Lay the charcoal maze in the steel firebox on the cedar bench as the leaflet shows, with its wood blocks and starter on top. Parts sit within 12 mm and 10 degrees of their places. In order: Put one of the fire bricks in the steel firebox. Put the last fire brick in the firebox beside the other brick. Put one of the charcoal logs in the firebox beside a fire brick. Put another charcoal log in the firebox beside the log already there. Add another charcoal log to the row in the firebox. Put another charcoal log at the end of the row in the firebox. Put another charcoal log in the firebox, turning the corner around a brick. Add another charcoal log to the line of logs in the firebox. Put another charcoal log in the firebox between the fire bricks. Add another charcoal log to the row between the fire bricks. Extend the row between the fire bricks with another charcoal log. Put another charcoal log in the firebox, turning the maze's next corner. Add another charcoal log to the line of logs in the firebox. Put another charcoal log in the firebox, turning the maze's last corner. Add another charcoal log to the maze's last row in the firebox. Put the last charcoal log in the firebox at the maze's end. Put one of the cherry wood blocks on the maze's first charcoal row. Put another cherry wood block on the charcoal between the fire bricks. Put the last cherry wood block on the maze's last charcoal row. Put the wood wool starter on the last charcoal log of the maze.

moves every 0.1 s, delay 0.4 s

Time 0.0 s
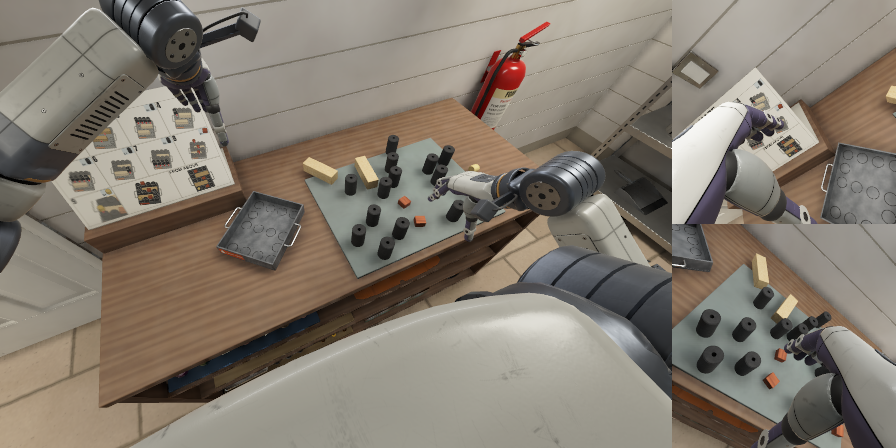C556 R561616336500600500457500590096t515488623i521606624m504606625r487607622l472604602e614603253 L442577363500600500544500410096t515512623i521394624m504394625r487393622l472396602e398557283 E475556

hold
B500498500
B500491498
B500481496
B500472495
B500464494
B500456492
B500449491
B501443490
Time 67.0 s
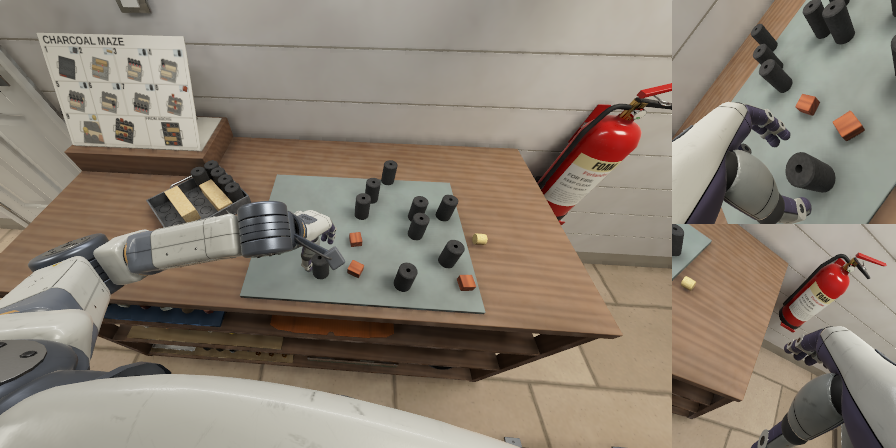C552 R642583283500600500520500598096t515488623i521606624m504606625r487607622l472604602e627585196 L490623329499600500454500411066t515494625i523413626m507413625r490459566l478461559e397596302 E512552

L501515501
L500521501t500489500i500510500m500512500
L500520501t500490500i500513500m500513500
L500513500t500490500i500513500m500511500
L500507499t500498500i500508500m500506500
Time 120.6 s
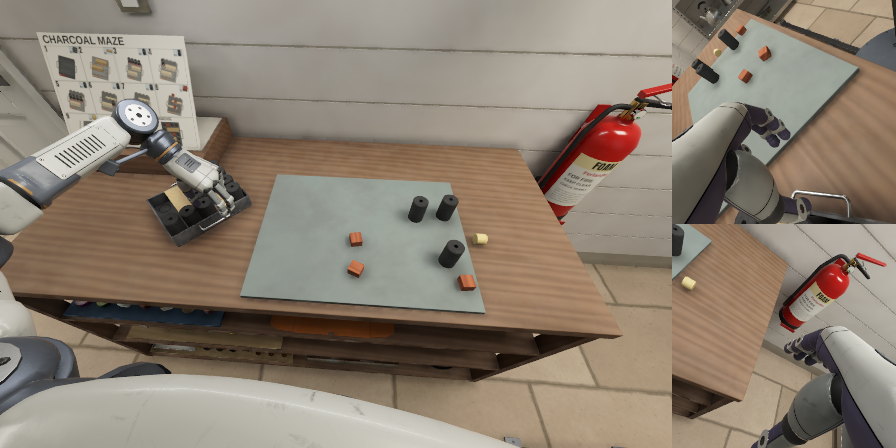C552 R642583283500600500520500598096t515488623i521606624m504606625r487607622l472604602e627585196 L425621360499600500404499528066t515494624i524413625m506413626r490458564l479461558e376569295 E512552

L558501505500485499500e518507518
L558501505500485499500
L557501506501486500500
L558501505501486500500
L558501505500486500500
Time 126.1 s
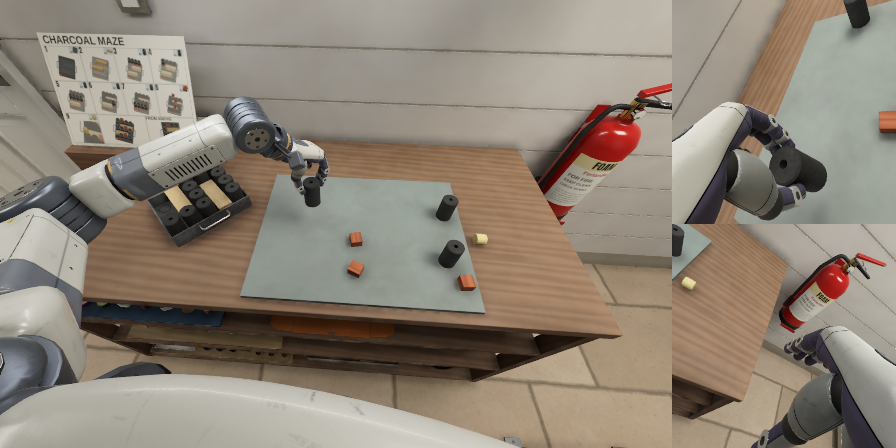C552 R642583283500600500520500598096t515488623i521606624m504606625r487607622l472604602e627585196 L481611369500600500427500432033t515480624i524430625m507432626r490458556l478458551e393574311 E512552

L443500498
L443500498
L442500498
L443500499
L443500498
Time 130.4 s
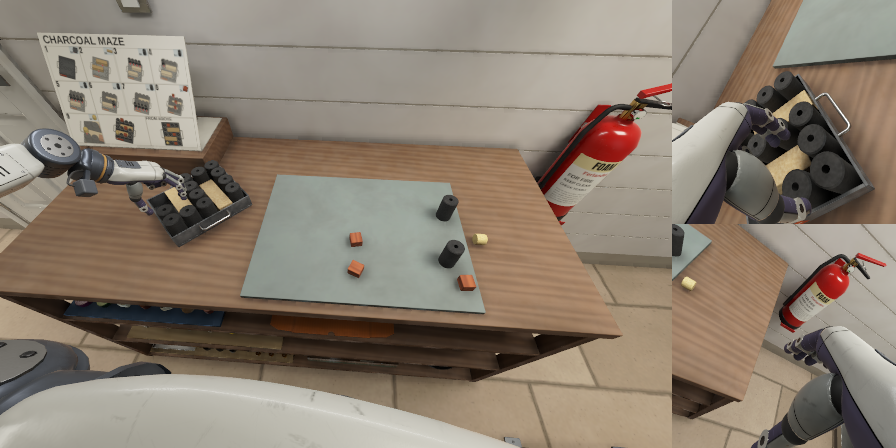C552 R642583283500600500520500598096t515488623i521606624m504606625r487607622l472604602e627585196 L393621364501600501427501432066t515494625i523412626m507413625r490459561l478461555e364553272 E512552

L556501490r500500502
L556501490500502500500r500500502e507513517
L556501491l500500501e509514520
L557501491500502499500l500500501e511517522
L556501490500502499500e514520524
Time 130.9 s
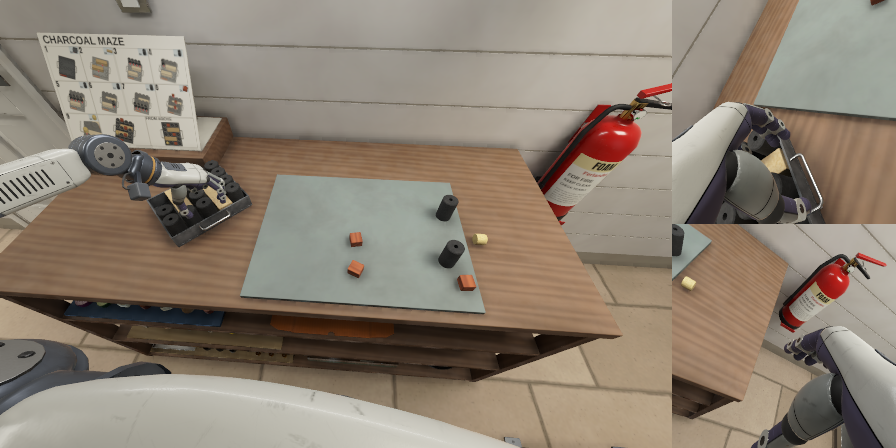C552 R642583283500600500520500598096t515488623i521606624m504606625r487607622l472604602e627585196 L421621360500600501425500434066t515494625i524413626m507413625r490459564l479461558e364555274 E512552

L557501490500502500500e517522527
L557501490500502500500e522524530
L557501491e525524531
L557501491500502500500e528523532
L556500490500502500500
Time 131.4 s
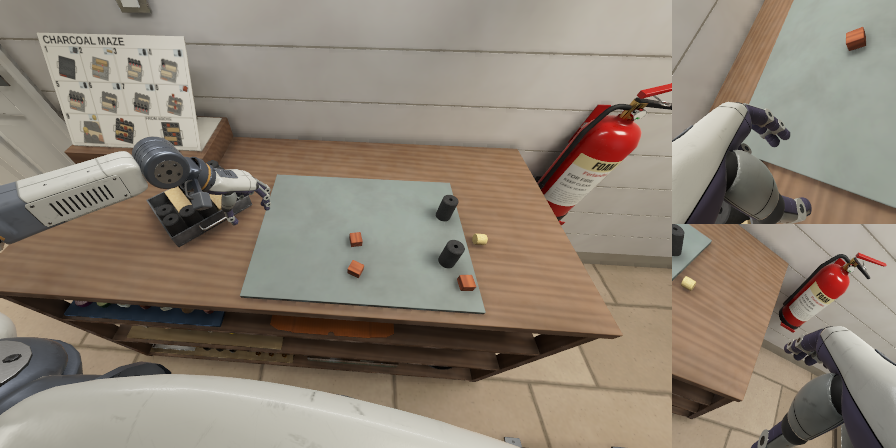C552 R642583283500600500520500598096t515488623i521606624m504606625r487607622l472604602e627585196 L449621355500600500423501436066t515494625i524413626m507413625r490459566l479461559e369563284 E512552

L557500490500502500500
L556501490500502500500
L556501491
L557501490500502500500
L557501490
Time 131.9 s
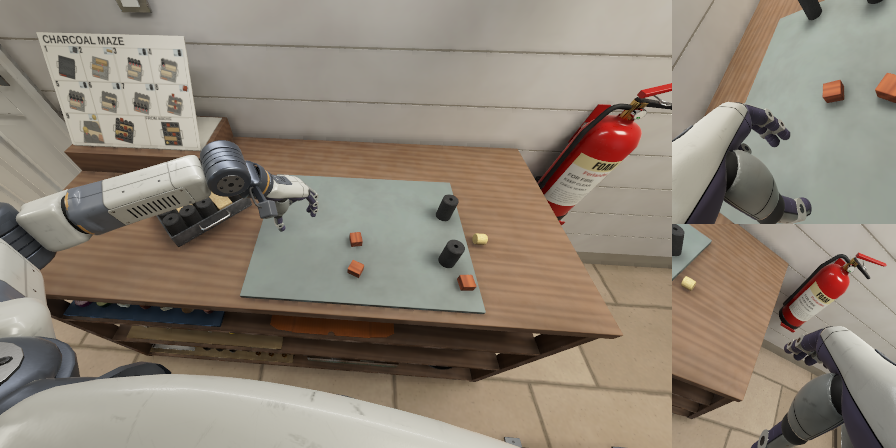C552 R642583283500600500520500598096t515488623i521606624m504606625r487607622l472604602e627585196 L478621351500600500421500439066t515494625i524413626m507413625r490459566l479461559e382575300 E512552

L556501491500502500500
L556501491
L557501490500502500500e552507518
L557500490
L557500490501502500500
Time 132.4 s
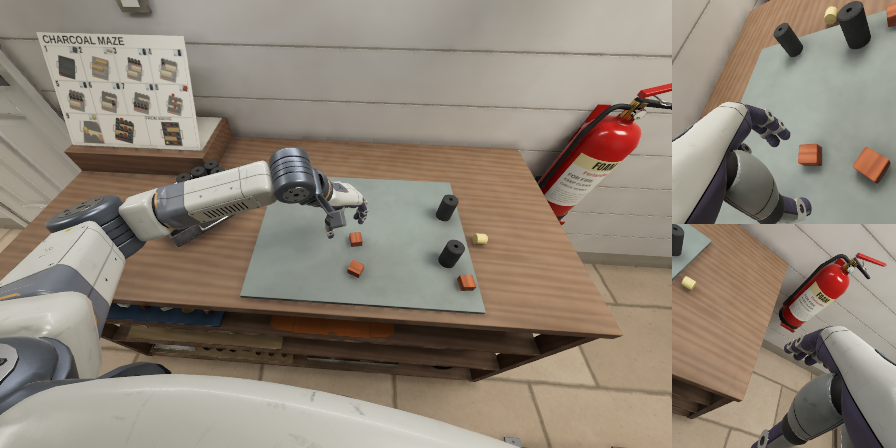C552 R642583283500600500520500598096t515488623i521606624m504606625r487607622l472604602e627585196 L507622346500600500419500441066t515494625i524413626m507413625r490459566l479461559e404585314 E512552

L556501490501502500500
L557501490500502499500
L556501491500502499500
L554501491e552496499
L552500491e550494497
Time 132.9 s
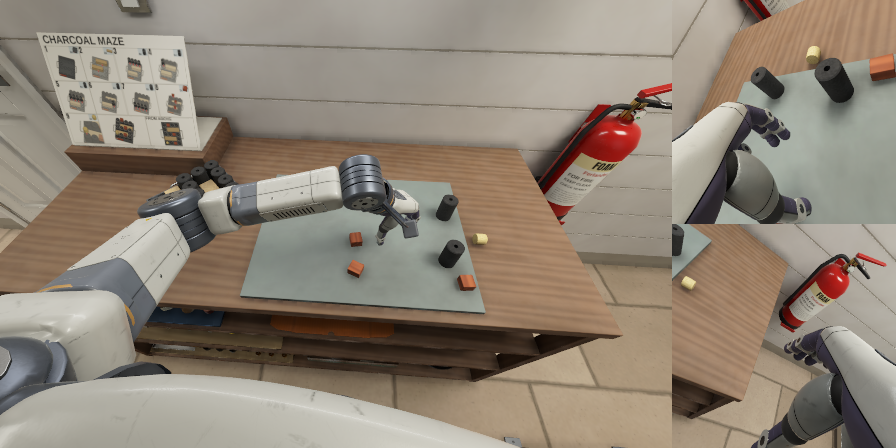C552 R642583283500600500520500598096t515488623i521606624m504606625r487607622l472604602e627585196 L536622342499600500417499444066t515494625i524413626m507413625r490459566l479461559e431590323 E512552

L542500493
L529501495
L515500498
hold
hold
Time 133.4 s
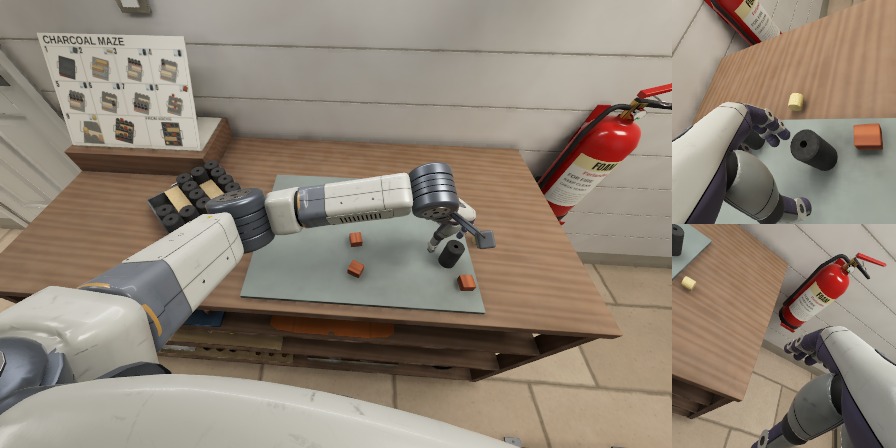C552 R642583283500600500520500598096t515488623i521606624m504606625r487607622l472604602e627585196 L563623337500600500416499446066t515494625i524413626m507413625r490459566l479461559e458589324 E512552

L499500500
hold
L500505500t500489500i500510500m500512500
L500515501
L500521502t500489500i500510500m500512500
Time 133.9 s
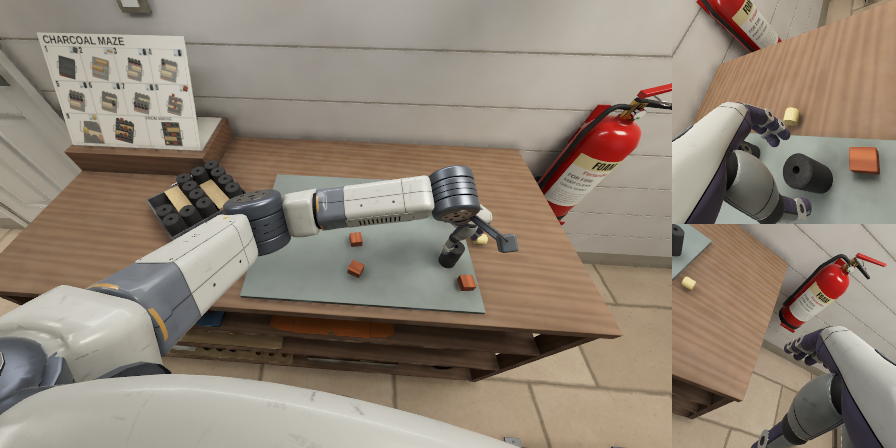C552 R642583283500600500520500598096t515488623i521606624m504606625r487607622l472604602e627585196 L569623336500600500416500445066t515494625i524413626m507413625r490459566l479461559e466588322 E512552

L500520501t500490500i500512500m500512500
L500513500t500490500i500513500m500511500
Lt500494500i500507500m500505500
L499503500t501497499i500503499m500502499
Lt501489497i499505498m500505498r500500498l500500499
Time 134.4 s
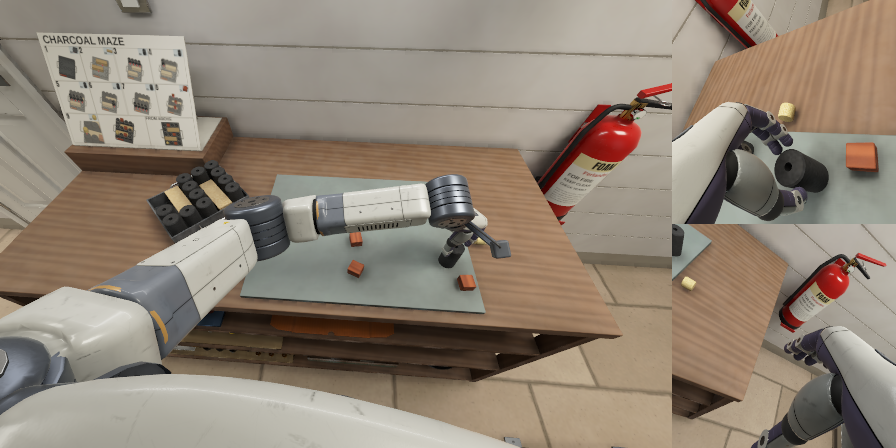C552 R642583283500600500520500598096t515488623i521606624m504606625r487607622l472604602e627585196 L569629337500600500416500445043t515483625i524423626m507426625r490459566l479461559e466591321 E512552

Lt502481495i499509497m499509496r500500497l501500497
Lt502479495i499511498m499510497
L500498500i499511498m499510497r500500497l501499497
L500490500m500510497r500500497l501500498
L496478500i498511497l500500498
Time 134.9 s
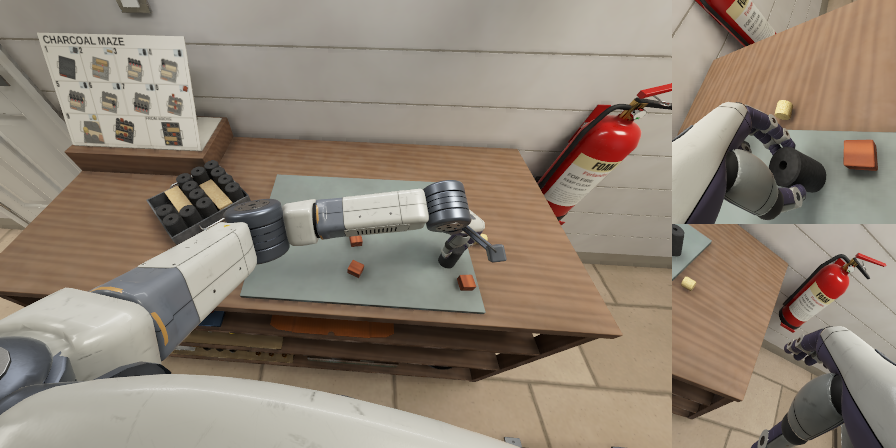C552 R642583283500600500520500598096t515488623i521606624m504606625r487607622l472604602e627585196 L569631337500600500416500445035t515480624i524430626m507430625r490459565l479461559e465592320 E512552

L489464502t502479495r500500497l500500498
L477459505e481481514
L463464508r500499497l500499498
L452475510
L446485511
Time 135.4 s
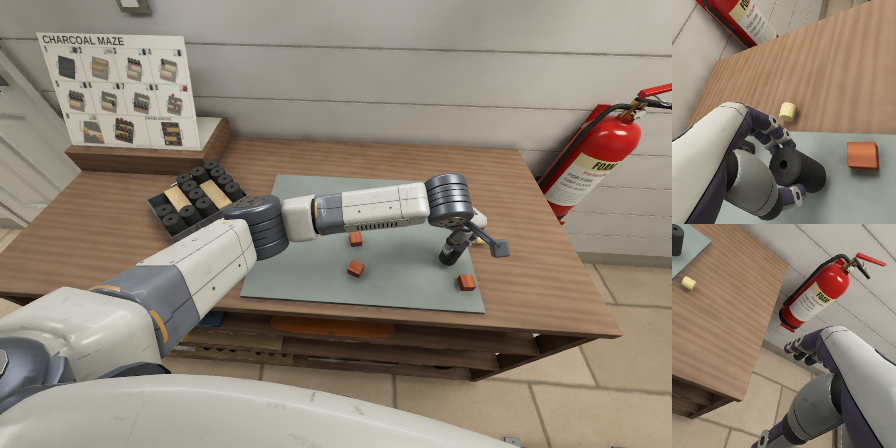C552 R642583283500600500520500598096t515488623i521606624m504606625r487607622l472604602e627585196 L567625337500600500416500445034t515480624i524431626m506431625r490460561l479461555e465591321 E512552

L444492511r500499498l500499499
L443497511
L443500512
L443500512e445495492
L444500512
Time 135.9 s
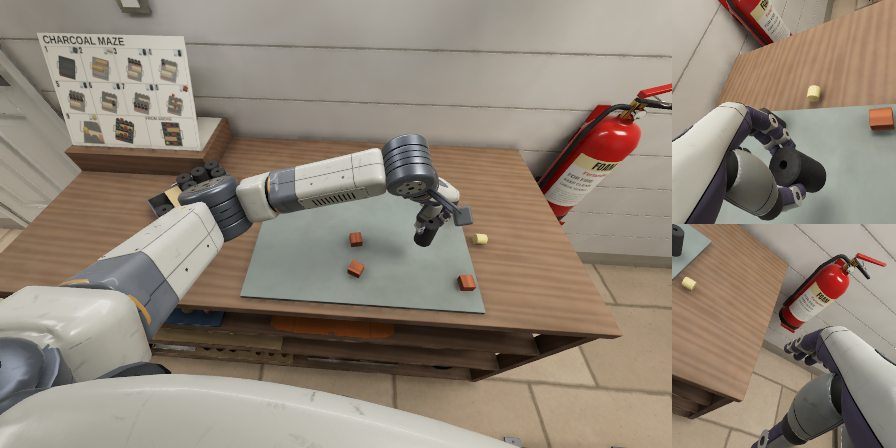C552 R642583283500600500520500598096t515488623i521606624m504606625r487607622l472604602e627585196 L547612341500600500416501445034t515480624i524431626m506431625r490459558l479460552e448585326 E512552

L444500511
L444500511
L443500511
L444500512
L443500512
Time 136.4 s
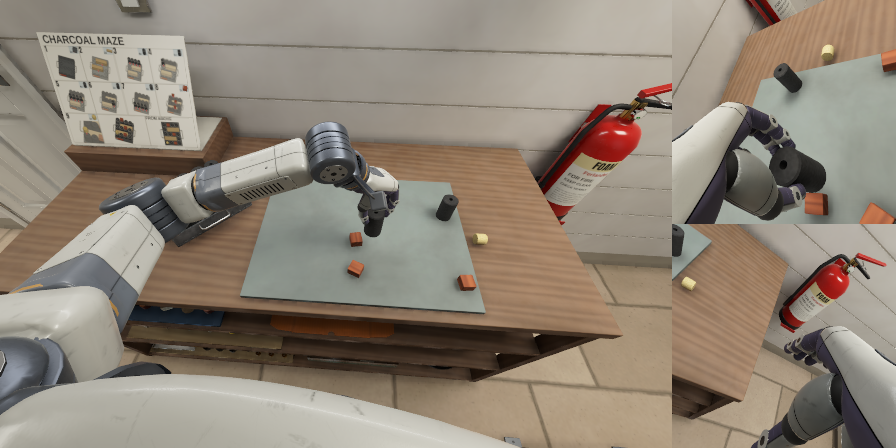C552 R642583283500600500520500598096t515488623i521606624m504606625r487607622l472604602e627585196 L518611347500600500416501445034t515480624i524431626m506431625r490458556l478459552e420584323 E512552

L443500512
L443500511
L444499511
L443500512e467477471
L444500512e471479471
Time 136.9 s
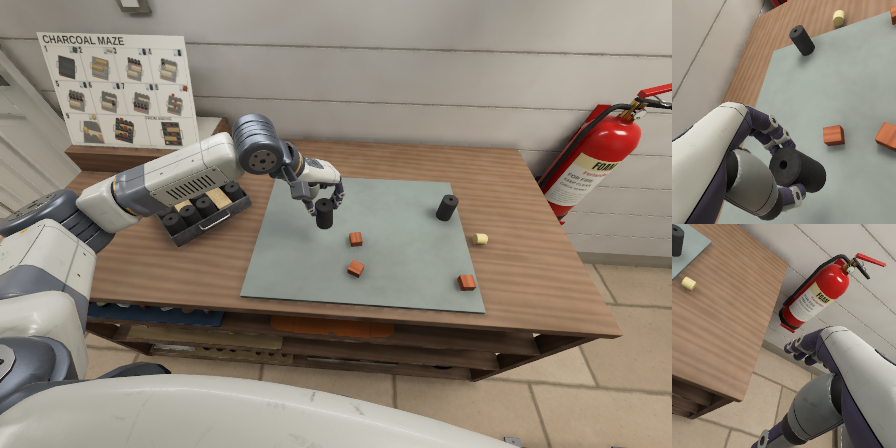C552 R642583283500600500520500598096t515488623i521606624m504606625r487607622l472604602e627585196 L489611352500600500416500445034t515480624i524431626m506431625r490458556l478459552e395580311 E512552

L443499512e475480472
L444500511
L444500511
L444500511
L443499512
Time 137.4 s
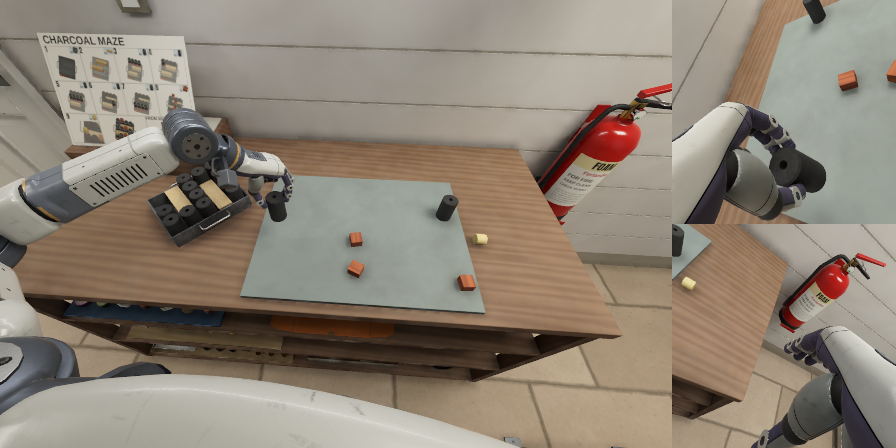C552 R642583283500600500520500598096t515488623i521606624m504606625r487607622l472604602e627585196 L461611358500600500416500446034t515480624i524431626m506431625r490458556l478459552e378570296 E512552

L443500512
L443500512t501479495i498511497m500509497r499499499l500499499
L444500511500500501500
L444500511
L445500511
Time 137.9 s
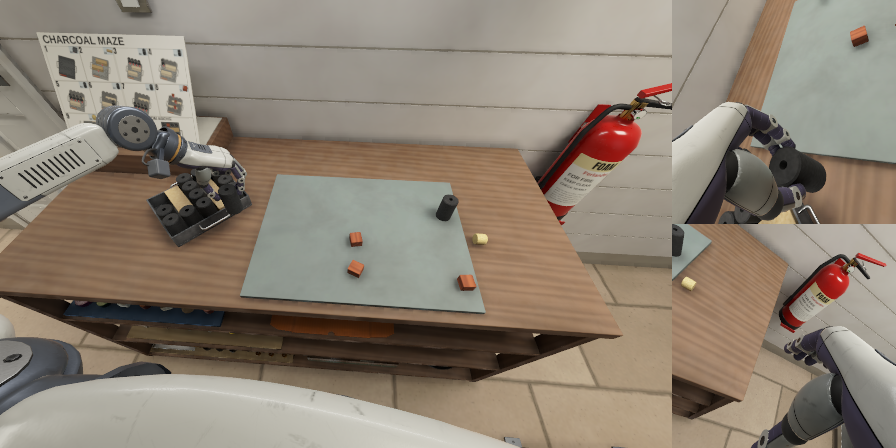C552 R642583283500600500520500598096t515488623i521606624m504606625r487607622l472604602e627585196 L432611363500600500416500445034t515480624i524431626m506431625r490458556l478459552e369562283 E512552

L444500511
L445500511
L445499511
L453500510
L465500507e505504511
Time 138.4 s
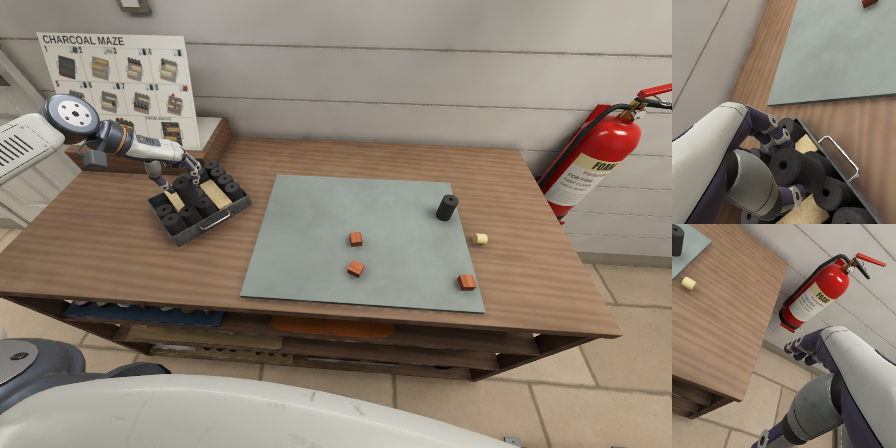C552 R642583283500600500520500598096t515488623i521606624m504606625r487607622l472604602e627585196 L403611369500600500416500446034t514480624i524431626m506431625r490457556l478458551e366559279 E512552

L478500505e504502507
Le502500504
L498499500
hold
hold
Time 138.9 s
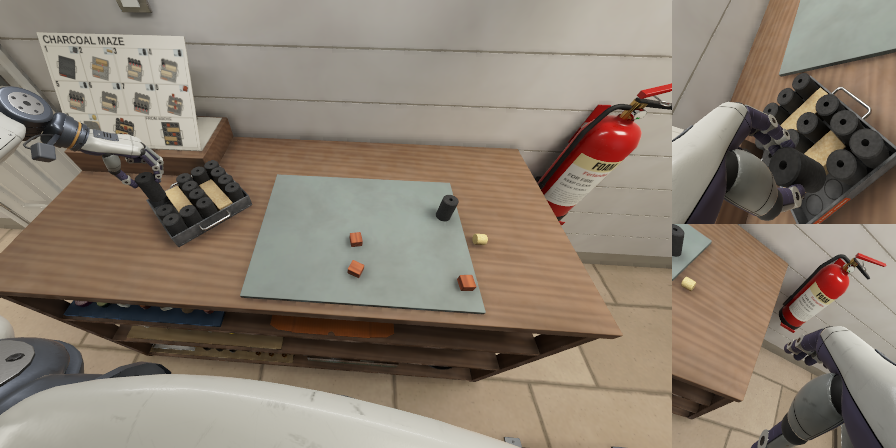C552 R642583283500600500520500598096t515488623i521606624m504606625r487607622l472604602e627585196 L380612373500600500416500446034t514480624i524431625m506431625r489457556l478458551e368561282 E512552

L500506500
L500513500
L500521500499500499500
L500526500
L500530500500500499500
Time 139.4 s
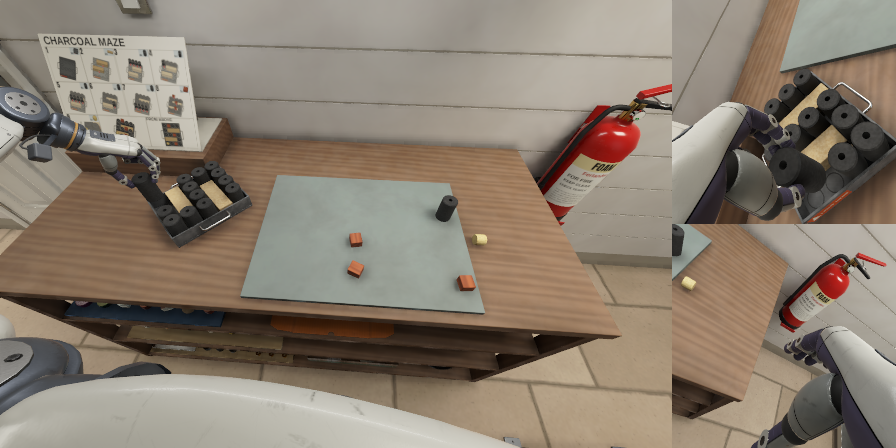C552 R642584283500600500520500598096t515488623i521606624m504606625r487607622l472604602e627586196 L379612373500600500416500445034t514480624i524431625m506431625r489457556l478458551e369562283 E512552

L500530500
L501526499
L501521499
L501515499
L500510499
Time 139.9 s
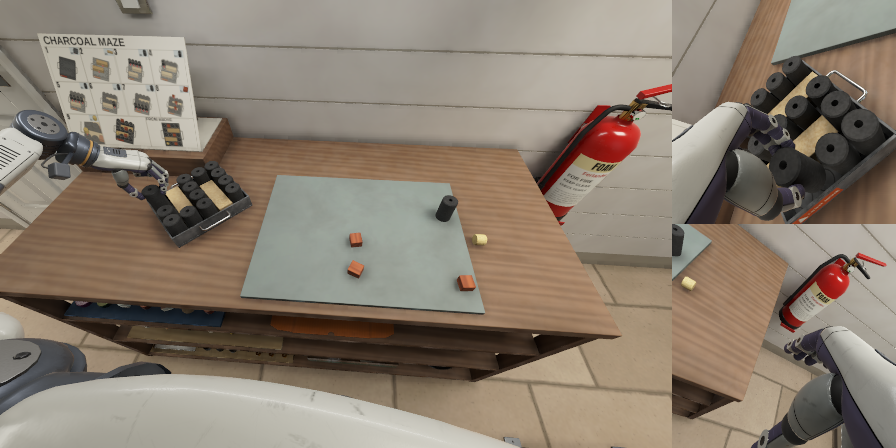C552 R642584283500600500520500598096t515488623i521606624m504606625r487607622l472604602e627586196 L379624373501600499416500446034t514480624i524431625m506431625r489457556l478458551e370565284 E512552

L500505500
hold
hold
hold
L500500500t501490499i499506499m500505499
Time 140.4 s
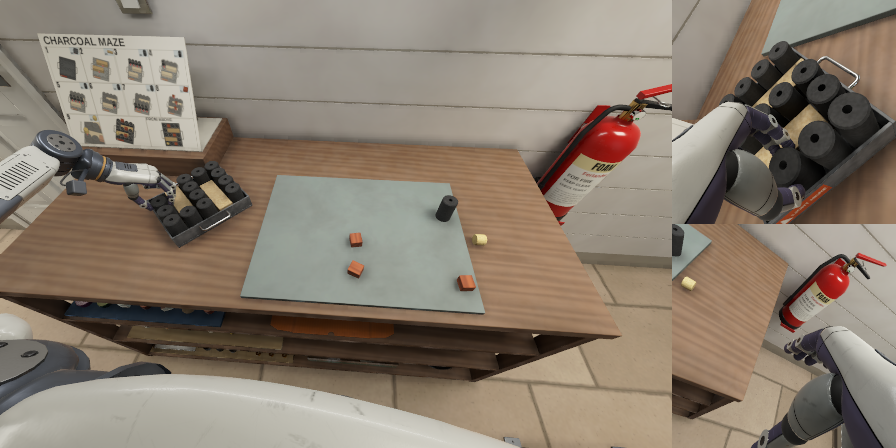C552 R642584283500600500520500598096t515488623i521606624m504606625r487607622l472604602e627586196 L379633373501600500416501446034t514480624i524431625m506431625r489457556l478458551e371569285 E512552

L500499500t501500500i500500501m500501500
Lt500502500i500498500m500498500
L500497500t500504500i500496500m500496500
L500490500t500509500i500488499m500487500r500501502l500501501
L502480500t500514500i500483500m500482500r500502506l501503503
L513473500t500509500i500487500m500487500r500501504l501502506
L526471500r501503504l501501504e494486495
L541480500t501500500r500501505l500500502e495488495
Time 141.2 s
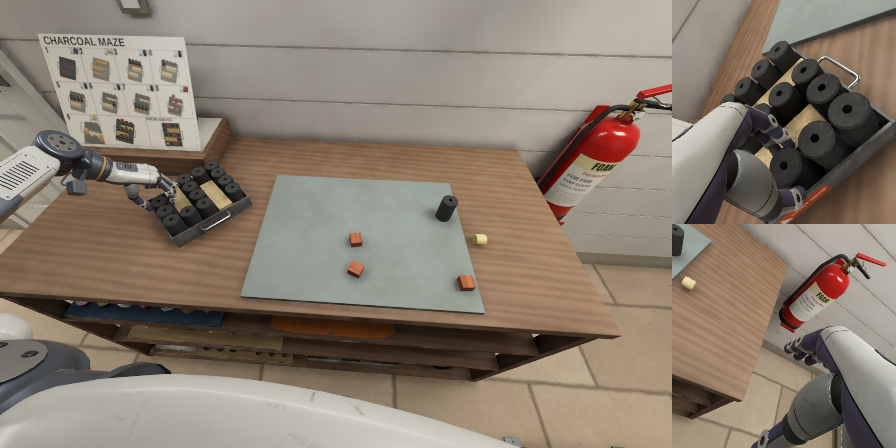C552 R642584283500600500520500598096t515488623i521606624m504606625r487607622l472604602e627586196 L379632373501600500416501446039t514483624i524429626m506429625r490457556l478458551e371569285 E512552

L551492499l500500502
L557500499500499499500
L558501499500498499500r500500502
L558502499r500500501l500500502
L557501500500499500500
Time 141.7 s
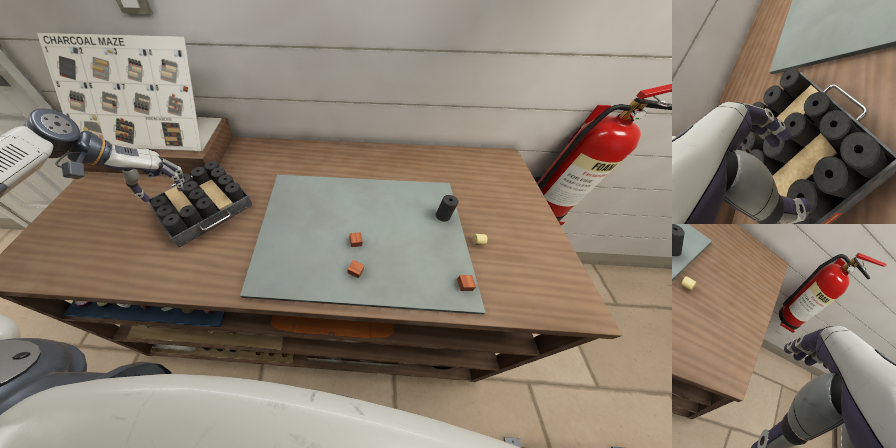C552 R642584283500600500520500598096t515488623i521606624m504606625r487607622l472604602e627585196 L388620373501600500416500445066t514494624i524413626m506413626r490461562l478460556e369563283 E512552

L557501500500498500500l501500501
L557500500
L558501500500498500500l501501501
L557500500e515511520
L558501499500498500500e518510523
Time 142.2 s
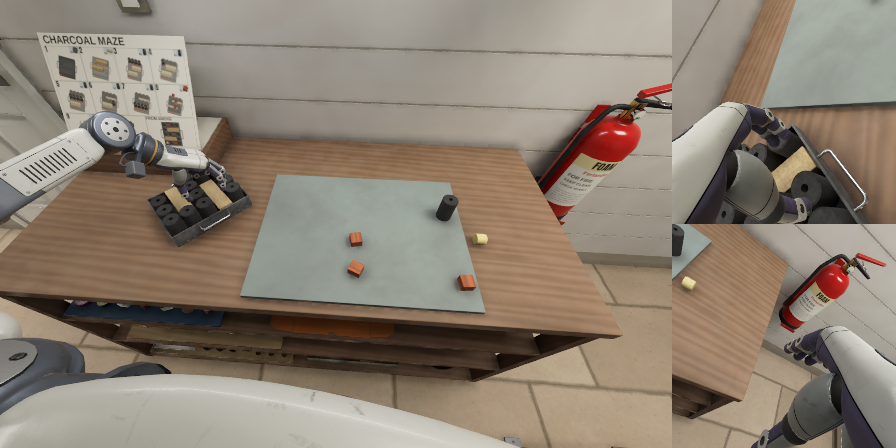C552 R642583283500600500520500598096t515488623i521606624m504606625r487607622l472604602e627585196 L417621373501600499417500444066t515494625i524413626m506413626r490460566l478460559e370565285 E512552

L557500500
L558501499500499500500
L558501499501499500500
L556501500501498500500
L557500500500498500500
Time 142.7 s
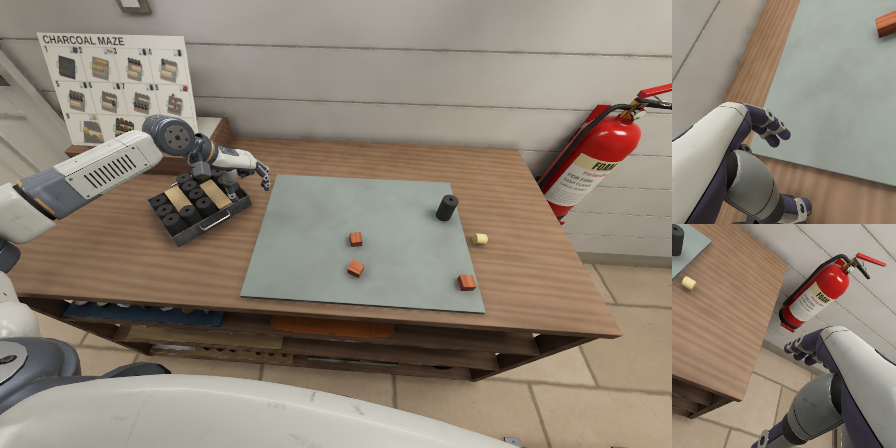C552 R642583283500600500520500598096t515488623i521606624m504606625r487607622l472604602e627585196 L446621373500600499419500441066t515494625i524413626m506413626r490460566l479461560e377571295 E512552

L557500500500498500500
L558501499
L558501499500498500500e540508524
L557501499500498500500
L557500500
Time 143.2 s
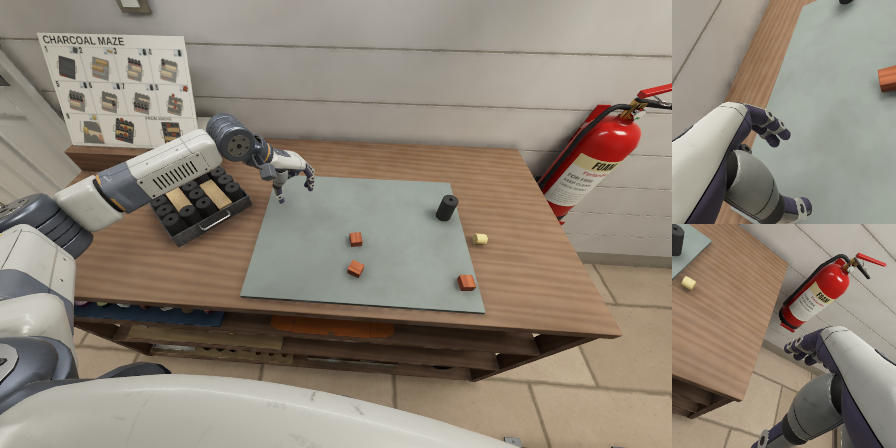C552 R642583283500600500520500598096t515488623i521606624m504606625r487607622l472604602e627585196 L475621373500600500421500439066t515494625i524413626m506413626r490460566l479461560e392579308 E512552

L557500500501499500500
L558500499501498500500
L558501499
L557501499500498500500
L557500500e552497508
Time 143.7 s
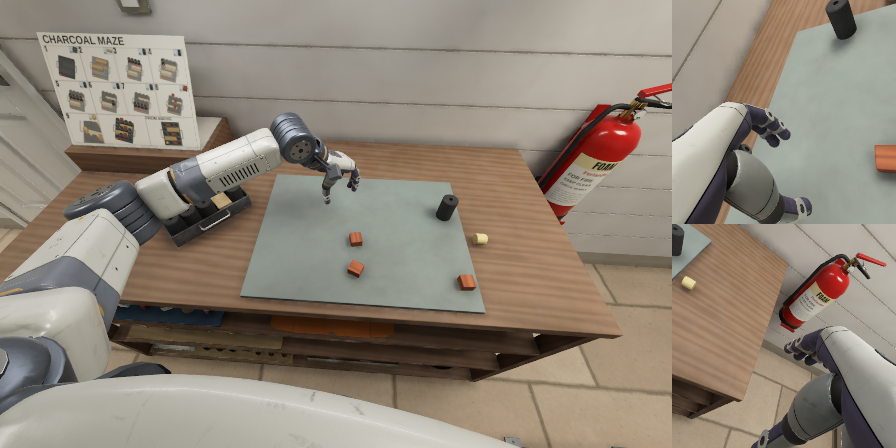C552 R642583283500600500520500598096t515488623i521606624m504606625r487607622l472604602e627585196 L504622373500600499423500437066t515494625i524413626m506413626r490460566l479461560e413583320 E512552

L557501499501498500500e553494506
L556501500
L556501499500498500500
L557500499
L557500499e557483493
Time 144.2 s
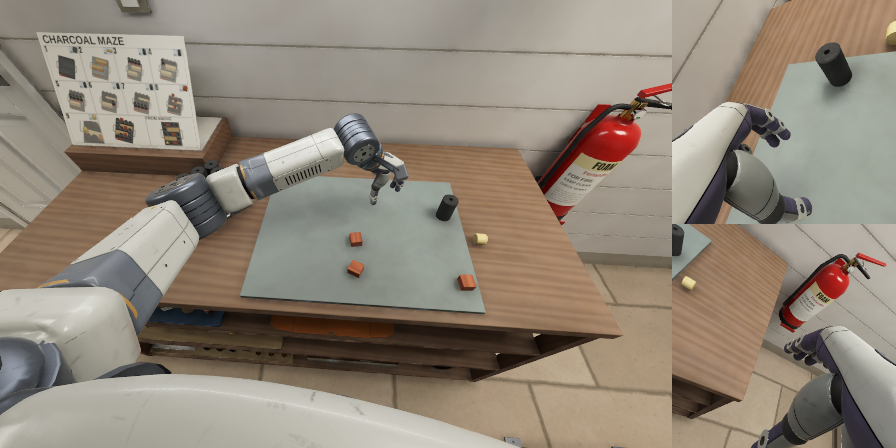C552 R642583283500600500520500598096t515488623i521606624m504606625r487607622l472604602e627585196 L533622373500600499424499435066t515494625i524413626m506413626r490460566l479461560e439584327 E512552

L554501499e553475492
L542500500501499499500e542475493
L529500500e530480494
L514499501
L505499501
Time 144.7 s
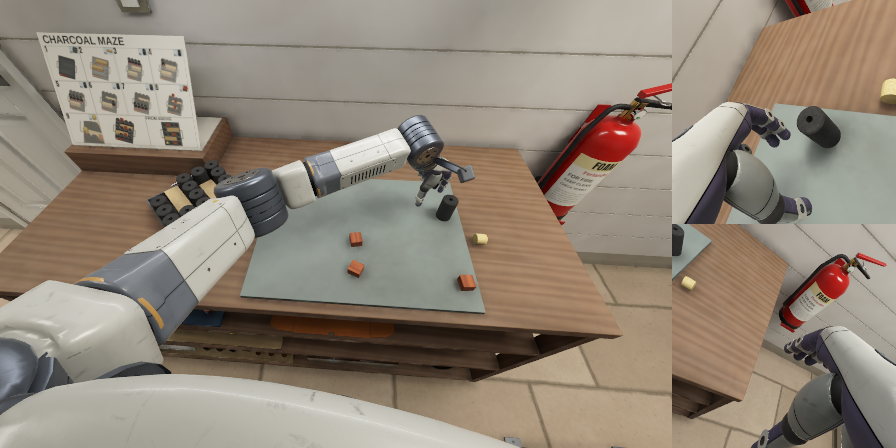C552 R642583283500600500520500598096t515488623i521606624m504606625r487607622l472604602e627585196 L562623373499600499426499433066t515494625i524413626m506413626r490460566l479461560e467579326 E512552

hold
hold
hold
L501511501t500489500i500510500m500512500e503499499
L501520502e505501497
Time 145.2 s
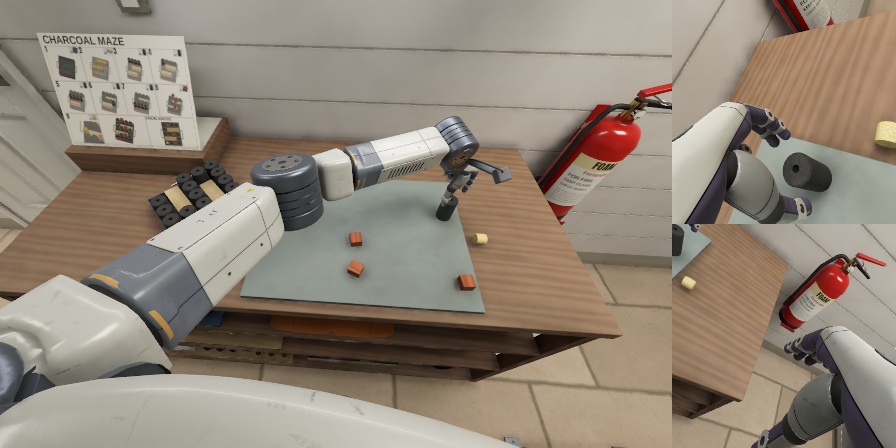C552 R642583283500600500520500598096t515488623i521606624m504606625r487607622l472604602e627585196 L575622373500600499427500432066t515494625i524413626m506413626r490460566l479461560e481571323 E512552

L501522502501500500500t500489500i500510500m500512500e505503497
L501518501t500490500i500513500m500513500e504505497
L500511500t500490500i500513500m500511500e502505498
Lt500494500i500507500m500506500
Lt500497499i500502499m500503498
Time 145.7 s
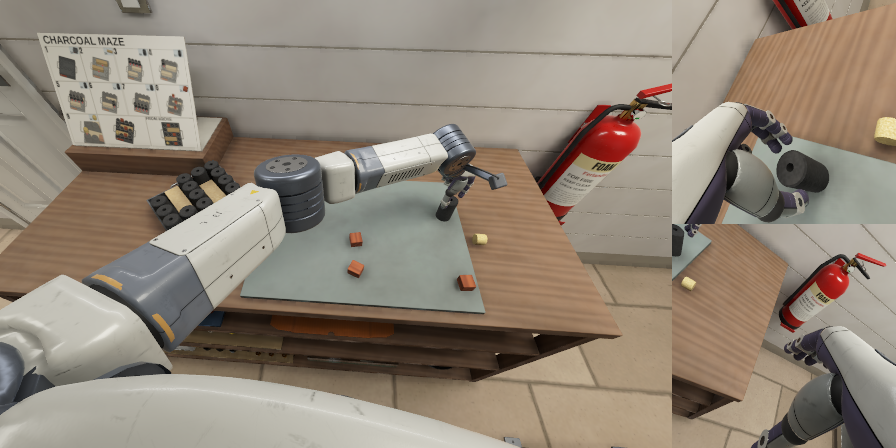C552 R642584283500600500520500598096t515488623i521606624m504606625r487607622l472604602e627585196 L575628374500600500427500432047t515485625i524421626m506423626r490460566l479461560e482571323 E512552

Lt501489497i499505498m500507497r500499498l500499498
Lt501481495i498509497m500510496r500500497l501500497
L500499501t501479495i498510497m500511496l501500497
L500492500t501479495i499511497m500512496r500500497l501500497
L498483500t501482496i499509498m500510497r500500497
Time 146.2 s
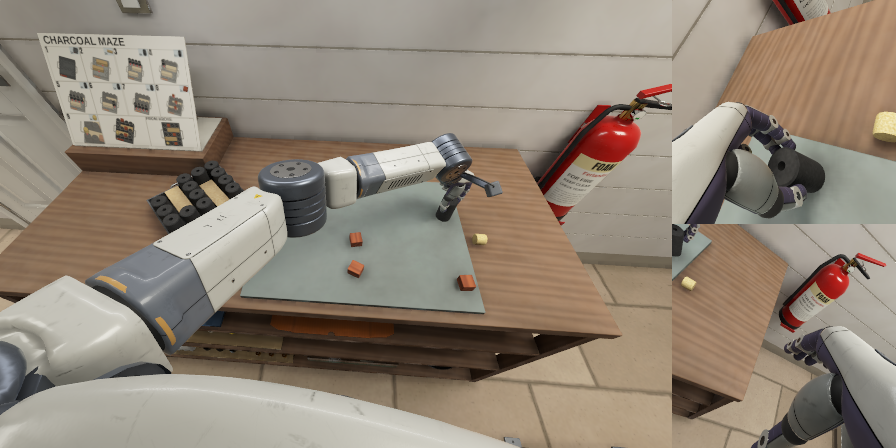C552 R642584283500600500520500598096t515488623i521606624m504606625r487607622l472604602e627585196 L576631374500600500427500432035t515481625i524431626m506430626r490460566l479461560e483573322 E512552

L492470501t501485497i499507498m500508497l500500498
L484461501r500500497l500500498
L470460501t501483496i499508498m500510497l500500498
L457469502t501481496i499509498r500499497l500499498
L447480503t501479495i499510498m499511496l500499498
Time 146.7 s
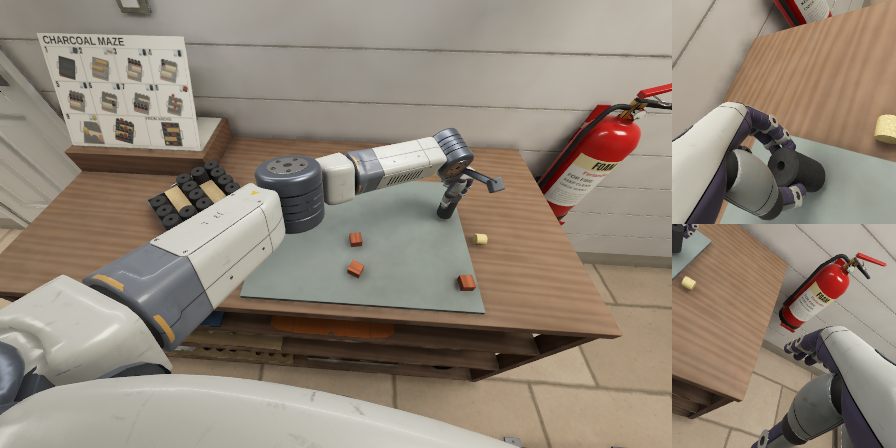C552 R642584283500600500520500598096t515488623i521606624m504606625r487607622l472604602e627585196 L575627374500600500427500432033t515480624i524432625m506431625r490460561l479461555e482572323 E512552

L443489503
L443496502r500499499l500499499
L442499502t502479495l500499499
L443501502
L441501503r500499499
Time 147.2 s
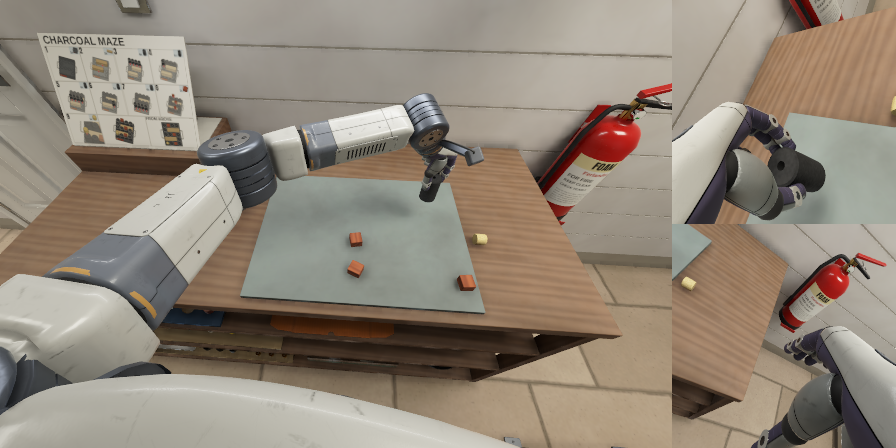C552 R642584283500600500520500598096t515488623i521606624m504606625r487607622l472604602e627585196 L556612375500600501427501432033t515480624i524432625m506431625r490460558l478460552e462567331 E512552

L443500503e447499492
L442500503e449496490
L442500502r499498499
L443500502
L443500502
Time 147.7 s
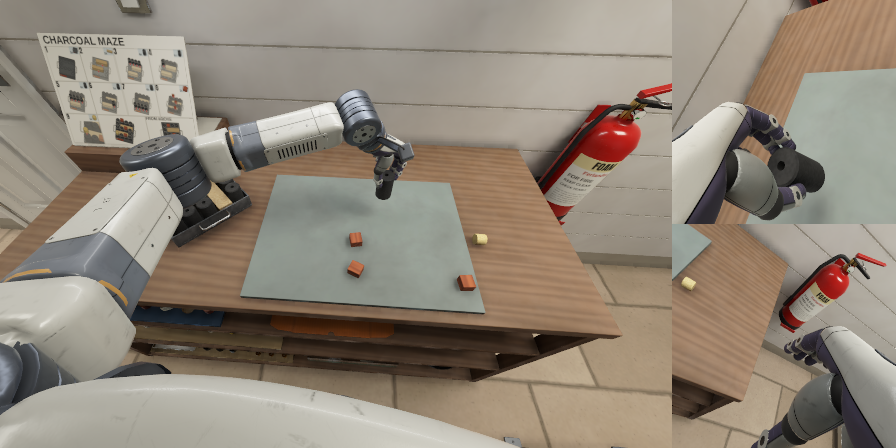C552 R642584283500600500520500598096t515488623i521606624m504606625r487607622l472604602e627585196 L527611376500600501427501432033t515480624i524432625m506431625r490458556l478459551e434569331 E512552

L443499503
L443500503
L442500503e461492476
L443500502
L443500502
